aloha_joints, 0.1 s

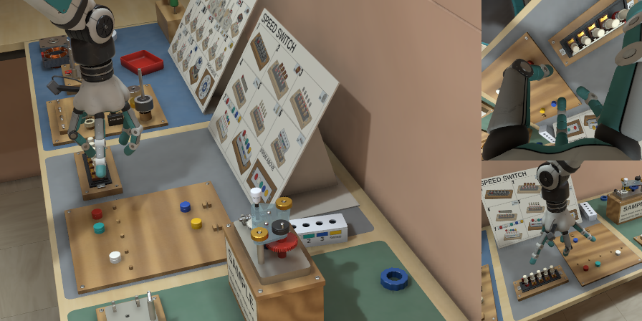R joints -35 41 95 1 44 36, 529 332 915, 0 1 -100, 100 -3 0, 57, tips 0 -36 146, 112 -36 129, 21 29 146, -22 30 146, -109 -35 133. Torso joints 720. Camera 335 -1027 1642, 28 82 -50, 93 -35 -6
[-0.611, 0.711, 1.655, 0.011, 0.769, 0.637, 0.36, 0.000, -0.036, 0.146, 0.112, -0.036, 0.129, 0.021, 0.029, 0.146, -0.022, 0.030, 0.146, -0.109, -0.035, 0.133, 0.720]

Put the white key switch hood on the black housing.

[-0.520, 0.690, 1.683, 0.001, 0.761, 0.423, 0.37, 0.000, -0.037, 0.146, 0.113, -0.036, 0.129, 0.022, 0.030, 0.147, -0.022, 0.030, 0.146, -0.113, -0.036, 0.128, 0.720]
